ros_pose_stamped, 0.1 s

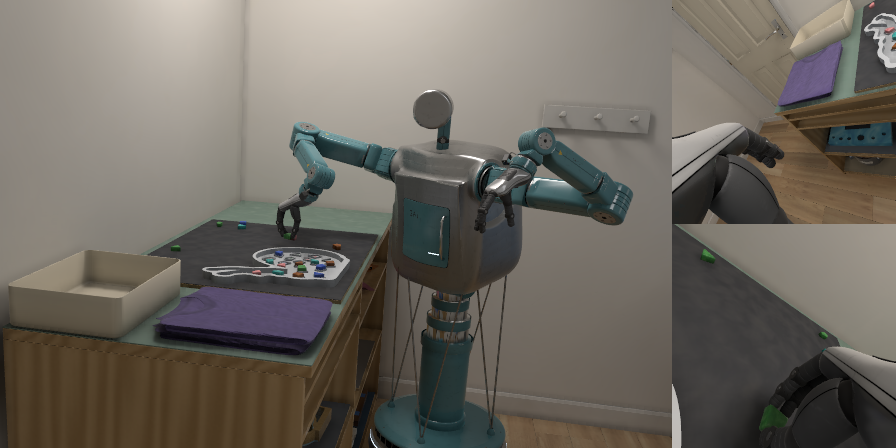R 454 -301 909, 0 -1 -100, 28 -96 1, 19, tips 15 29 125, 24 63 126, 7 63 125. L 369 441 1079, 0 0 -100, -100 0 0, 96, tips 15 12 123, 21 -106 124, 4 -106 125. Base. Camera 1696 1480 1406, -61 -76 -21, -78 62 5
right_pose: {position: {x: 0.4541, y: -0.3007, z: 0.9093}, orientation: {x: 0.990, y: 0.143, z: -0.001, w: 0.004}}
right_gripper: {position: 0.0191}
right_thumb: {thumb_x: 0.0150, thumb_y: 0.0287, thumb_z: 0.1248}
right_index: {index_x: 0.0236, index_y: 0.0625, index_z: 0.1258}
right_middle: {middle_x: 0.0066, middle_y: 0.0631, middle_z: 0.1254}
left_pose: {position: {x: 0.3692, y: 0.4409, z: 1.0795}, orientation: {x: 0.707, y: -0.707, z: 0.000, w: 0.000}}
left_gripper: {position: 0.0960}
left_thumb: {thumb_x: 0.0152, thumb_y: 0.0120, thumb_z: 0.1231}
left_index: {index_x: 0.0212, index_y: -0.1057, index_z: 0.1242}
left_middle: {middle_x: 0.0041, middle_y: -0.1062, middle_z: 0.1253}
base: {forward: 0.0000, left: 0.0000, turn_left: 0.000}

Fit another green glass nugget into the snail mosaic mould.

right_pose: {position: {x: 0.4705, y: -0.2668, z: 0.9306}, orientation: {x: 0.965, y: 0.262, z: 0.000, w: 0.003}}
right_gripper: {position: 0.0045}
right_thumb: {thumb_x: 0.0154, thumb_y: 0.0347, thumb_z: 0.1237}
right_index: {index_x: 0.0231, index_y: 0.0586, index_z: 0.1248}
right_middle: {middle_x: 0.0065, middle_y: 0.0604, middle_z: 0.1246}
left_pose: {position: {x: 0.3694, y: 0.4409, z: 1.0795}, orientation: {x: 0.707, y: -0.707, z: 0.000, w: 0.000}}
base: {forward: 0.0001, left: 0.0001, turn_left: 0.000}
